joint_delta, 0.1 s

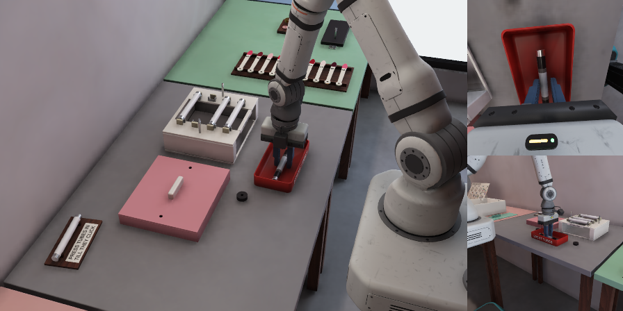R joints 32 39 127 0 14 -122, 405 -216 21, 0 0 -100, -100 1 0, 22. Torso joints 535. Base. Camera 119 924 992, 27 -73 -63, -94 -33 -2

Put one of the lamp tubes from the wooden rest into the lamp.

B500500500
